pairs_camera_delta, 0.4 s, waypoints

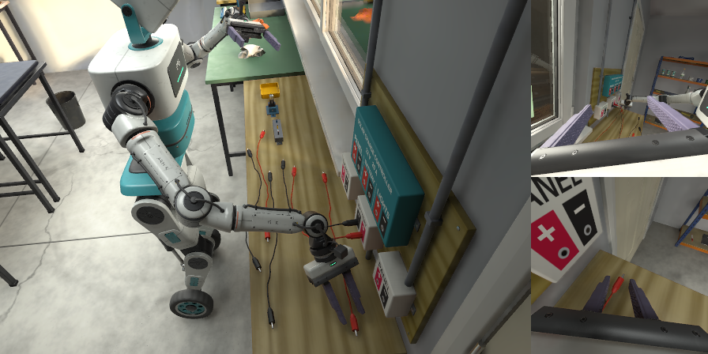R 223 355 916, 39 91 10, -89 41 -20, 44. L -20 -457 1215, 39 66 -64, -89 8 -45, 128. Base. Camera 948, -7 -73 -68

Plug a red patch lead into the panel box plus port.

R: position x=+11 y=+25 z=+13 rotation rx=-0.5 ry=-0.4 rz=+0.4 | L: position x=+0 y=+0 z=+0 | base forward=+0 left=+0 turn_left=+0.0
